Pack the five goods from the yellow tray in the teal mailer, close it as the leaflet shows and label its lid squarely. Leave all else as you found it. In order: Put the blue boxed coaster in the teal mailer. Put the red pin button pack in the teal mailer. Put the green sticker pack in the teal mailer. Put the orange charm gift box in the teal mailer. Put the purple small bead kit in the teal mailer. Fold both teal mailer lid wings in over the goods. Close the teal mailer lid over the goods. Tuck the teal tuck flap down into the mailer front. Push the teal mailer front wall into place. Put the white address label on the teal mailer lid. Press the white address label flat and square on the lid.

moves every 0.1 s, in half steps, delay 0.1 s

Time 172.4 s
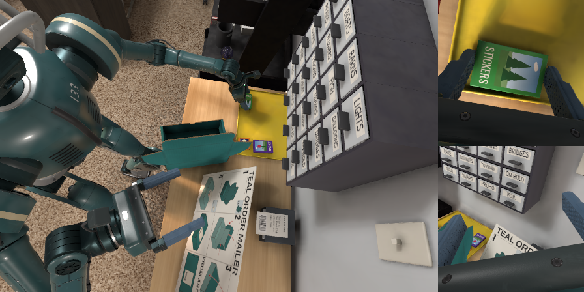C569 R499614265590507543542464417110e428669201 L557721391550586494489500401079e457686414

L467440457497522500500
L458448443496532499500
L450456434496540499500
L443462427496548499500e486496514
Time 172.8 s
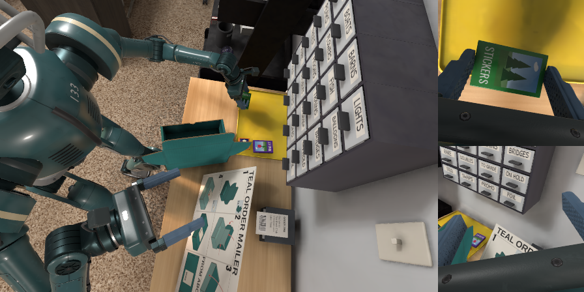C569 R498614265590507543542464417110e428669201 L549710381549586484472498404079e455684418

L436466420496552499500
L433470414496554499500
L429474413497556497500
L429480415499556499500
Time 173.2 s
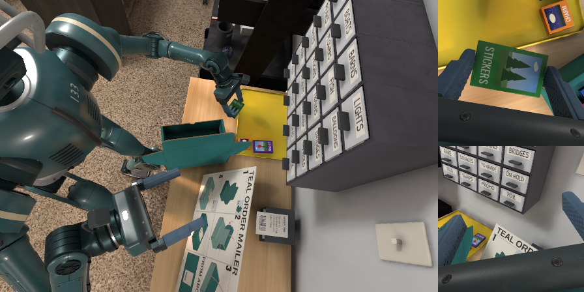C569 R498614265590507543542464417110e428669201 L536703364541585466439498421079e453683420

L426484415500554500500
L425488417501554499500e513506487
L425492420503552500500e517508480
L430496428504548501500e522508479
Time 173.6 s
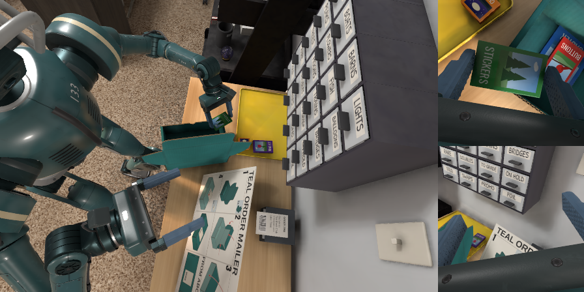C569 R498614265590507543542464417110e428669201 L520700346526585454413500451079e456683418

L437500438504544501500
L448508453504534501500
L461512465503526503500
L479510481501514501500
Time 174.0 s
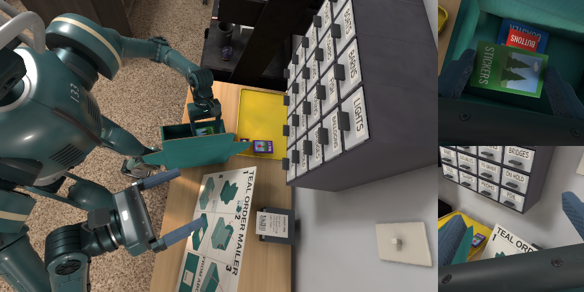C569 R498614265590507543542464417110e428669201 L508701334512587452403500477079e460684415

hold
hold
hold
L500524494
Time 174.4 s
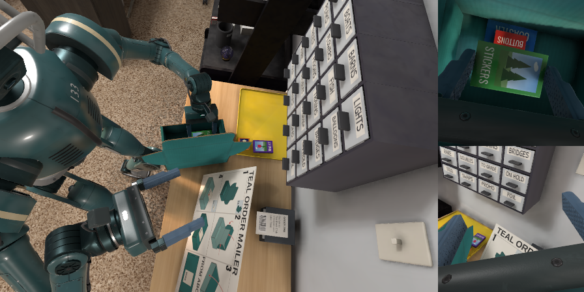C569 R498614265590507543542464417110e428669201 L506702333509587451402500481079e460685414

L502548490
L500566489
L502570490
L500560492499500499500
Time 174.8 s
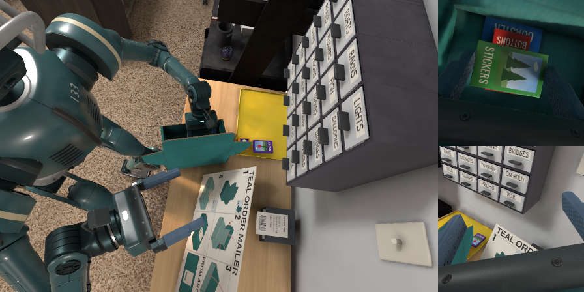C569 R498614265590507543542464417110e428669201 L507714331509587451402500481079e456688413

L500544497e480516494
L500522500e487510496
L500508500
hold
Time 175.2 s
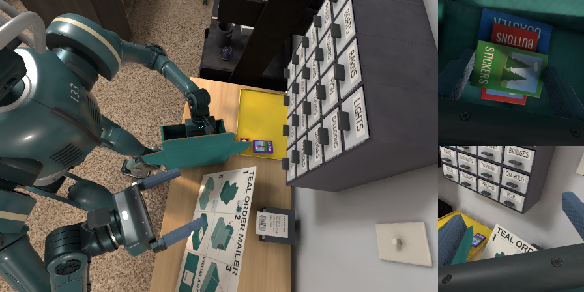C569 R499614265590507543542464417110e428669201 L507720330510587451402500481079e453690412

hold
L500500500500500500514
hold
hold
hold
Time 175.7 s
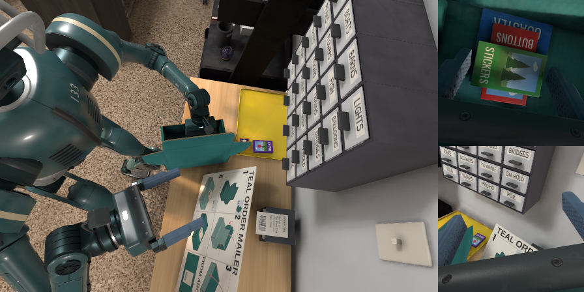C569 R498614265590507543542464417110e428669201 L507720330510587451402500481093e453690412

hold
hold
L501470507500500503500
L504442516501502504500
L521422524501506504500
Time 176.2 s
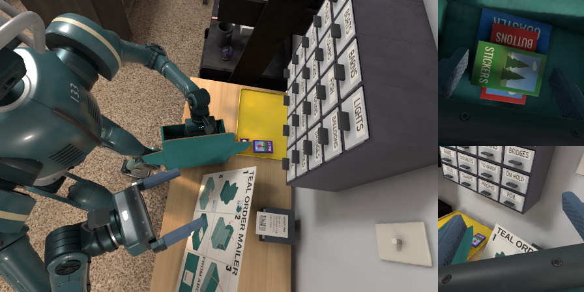C569 R499614265590507543542464417110e428669201 L507716331509587451402499481093e456688413

L538420527501510507500
L565432529501512510500
L589454528501514510500
L603482523500514506500
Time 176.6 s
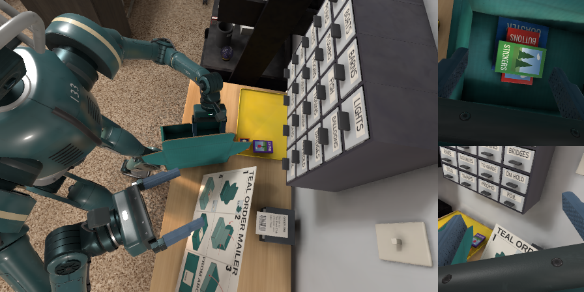C569 R498614265590507543542464417110e428669201 L517701337500587451401494488093e468681411

L610502519500512500500e559480451
L609524514499510496500e549486450
L600542511497510491500e542488454
L580558508499508487500e526496464
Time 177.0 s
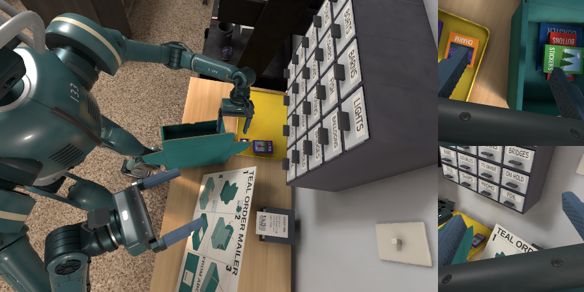C569 R498614265590507543542464417110e428669201 L539702341495587451400493498093e480677401

L555562505499506487500
L530542502
hold
L500504500
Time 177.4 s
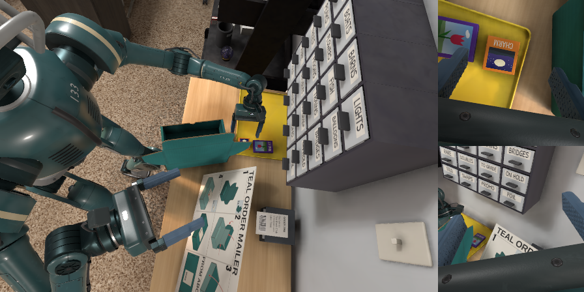C569 R499614265590507543542464417110e428669201 L549712341498586449400499502093e482677397

hold
hold
hold
L501508496500500500460
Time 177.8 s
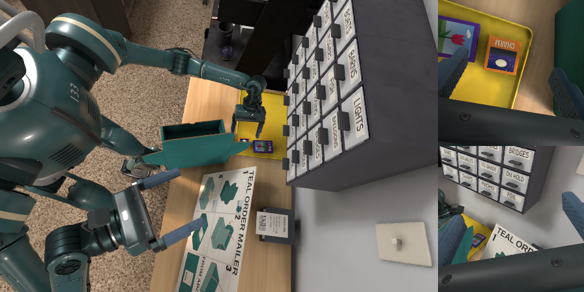C569 R499614265590507543542464417110e428669201 L549712341499586450400499501093e481677397

L506516492500500500460
L507520487501500499460
L509520486501500499460
L506524486500500500460
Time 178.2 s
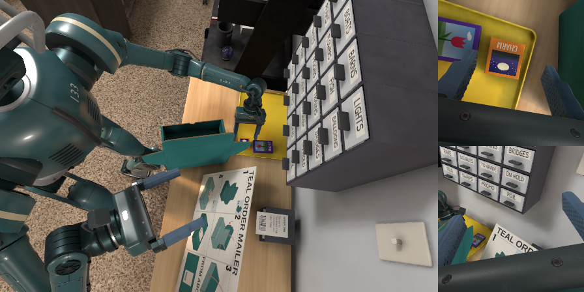C569 R499614265590507543542464417110e428669201 L550715340499587450400500501065e482678395

L506526489499500499460
L503524494501498499464
L501520496
L500518497500500500500
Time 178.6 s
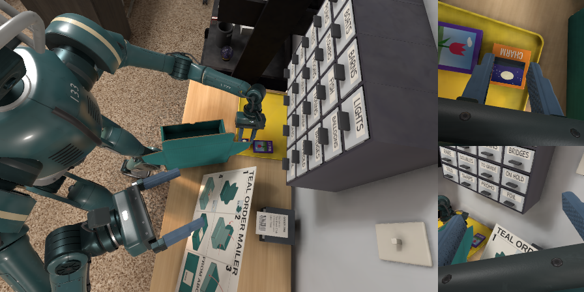C569 R498614265590507543542464417110e428669201 L551720338500587451400500501029e482679393

L501514499
hold
hold
hold
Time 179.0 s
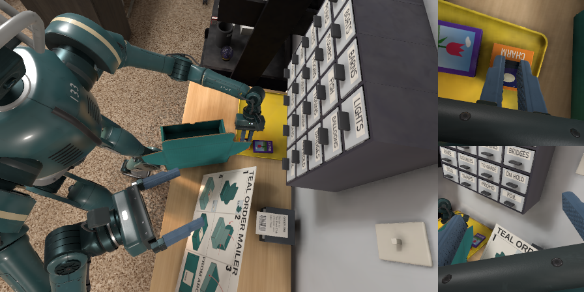C569 R498614265590507543542464417110e428669201 L552722337500587450400500501016e482679392

L503504509
L507504518
L509504527
L509504527
L510504524
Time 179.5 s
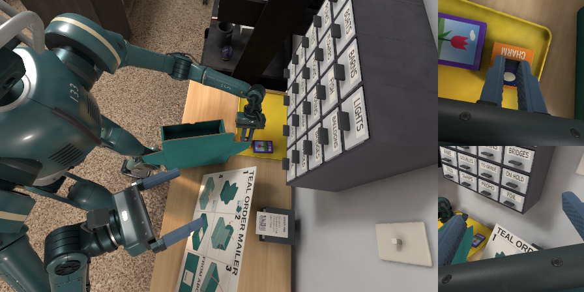C569 R498614265590507543542464417110e428669201 L553722341500586450400500501016e482678393

L510504524
L509504527
L509504527
L508504526
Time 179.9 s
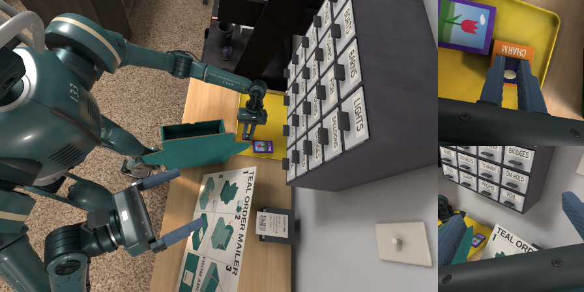C569 R498614265590507543542464417110e428669201 L555722346500587450400500501016e483677395

L508504523
hold
L501504507
hold
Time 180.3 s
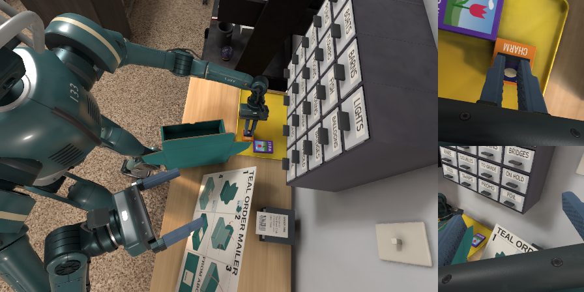C569 R498614265590507543542464417110e428669201 L556722349500587450400500501016e483676395

hold
L500478506500500500540
L500454511501500501540
L501446518500500500540e503488514
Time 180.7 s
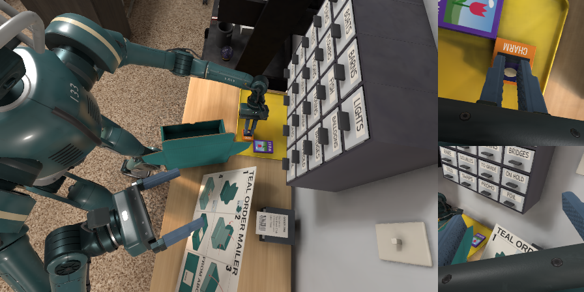C569 R499614265590507543542464417110e428669201 L556720350500587450400500501024e484675397

L497462525500500500540
L498480521499500501535
hold
L500498500500500500500
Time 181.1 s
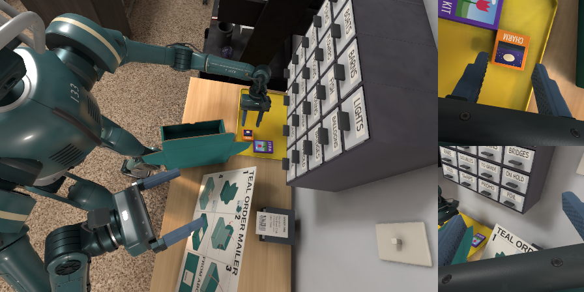C569 R498614265590507543542464417110e428669201 L556713355499587450400500501060e483673399

hold
hold
L500516489500500500492
L500532477
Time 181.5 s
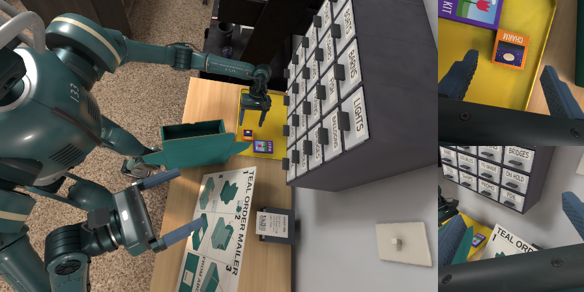C569 R498614265590507543542464417110e428669201 L556713354500587450400500501072e483674399

L500544469500498500500
L502544470
L500540477
L500532489
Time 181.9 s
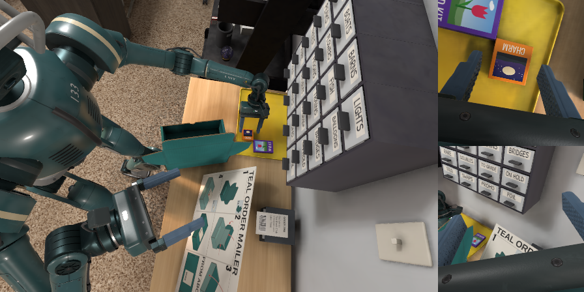C569 R498614265590507543542464417110e428669201 L556721348500587450400500500064e483676395

L499518496
hold
hold
hold
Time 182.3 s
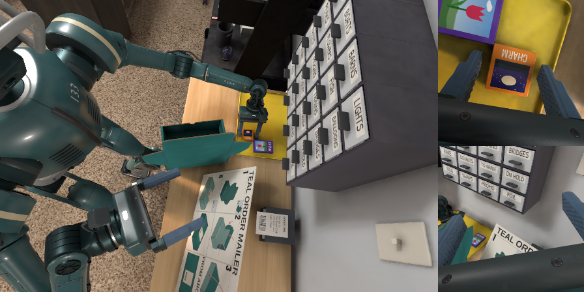C569 R498614265590507543542464417110e428669201 L556725347500587450400500500064e483677394

L501500501500500500460
L501500501500500500460
L500500500500500500460
L499500499500500500460
L500502500500500500490
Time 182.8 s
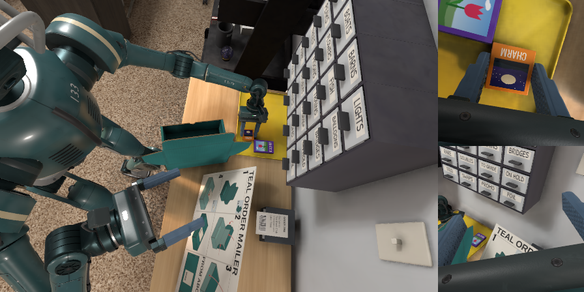C569 R498614265590507543542464417110e428669201 L556725347500587450400500500047e483677394

L500500500500500500490
L500500500500500500490
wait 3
L494478500
L487454498
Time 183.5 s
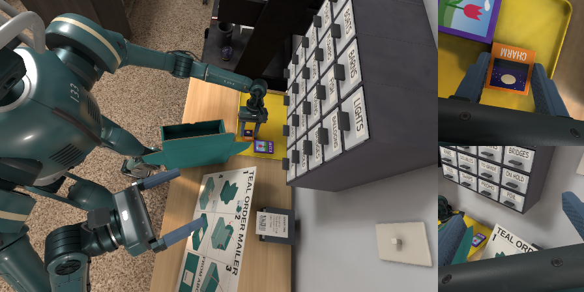C569 R499614265590507543542464417110e428669201 L556724347500587450400500500047e483677395

L470434492497498500500
L454428487494496500500e473510538
L437432481494494500500e463514542
L424440476494492500500e458514543
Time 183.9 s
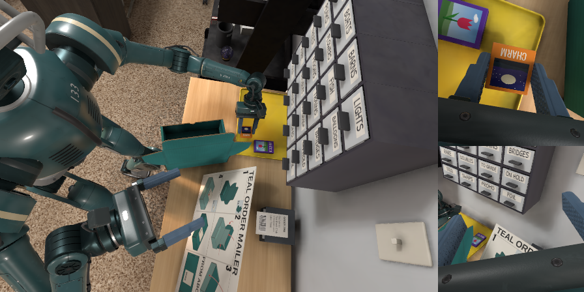C569 R498614265590507543542464417110e428669201 L549711346502586448400501497047e478678403

L416450473494492500500e456514540
L411462472496492501500
L409472469499490501500
L407480470500488503500
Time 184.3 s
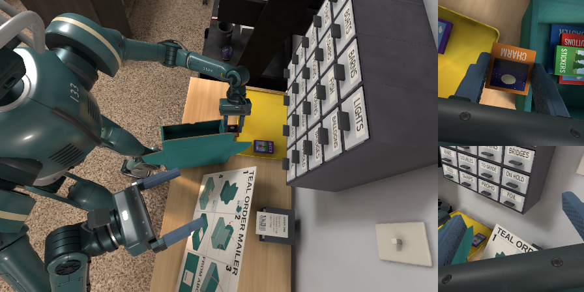C569 R499614265590507543542464417110e428669201 L531701340506584447400502491047e468681411

L406490472503488503500
L410498473503488503500e466516514
L427508479503492503500
L446516488503494503500
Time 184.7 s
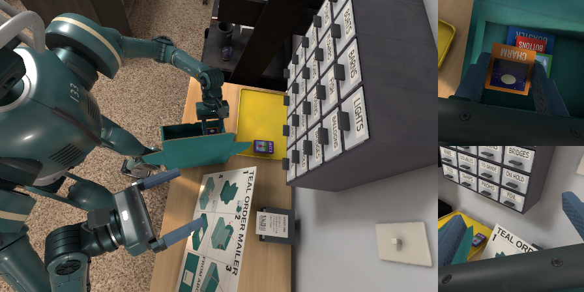C569 R498614265590507543542464417110e429669201 L511700334510585449402501482047e461684415

L472514494
L490506498
hold
hold
